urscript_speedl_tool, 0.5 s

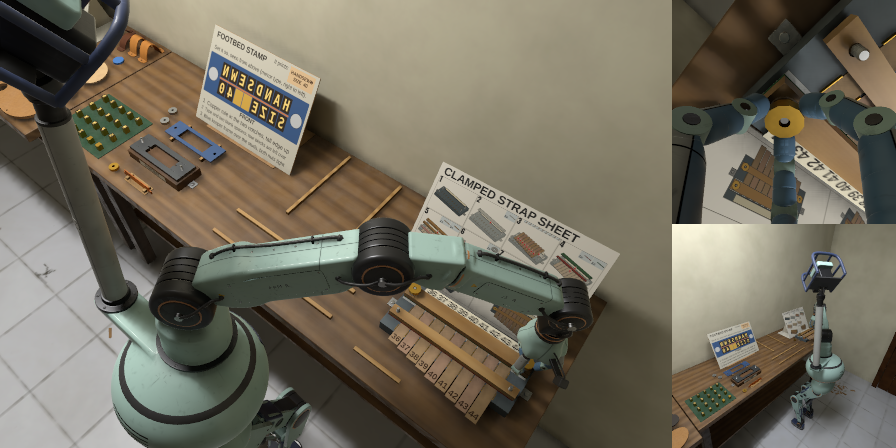R 415 1063 450, 1 100 0, -91 1 40, 27, tips 0 -21 147, 19 11 147, -18 11 147. Base. Camera 1954, 0 79 61, 100 0 0

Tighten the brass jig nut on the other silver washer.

speedl(in_tool([0.000, 0.000, 0.001, 0.00, 0.01, 1.93]), a=5)
rq_move(240)
set_thumb([0.000, 0.027, -0.014])
set_index([-0.030, -0.016, -0.018])
set_middle([0.029, -0.018, -0.018])
set_base([0.000, 0.000, 0.000])
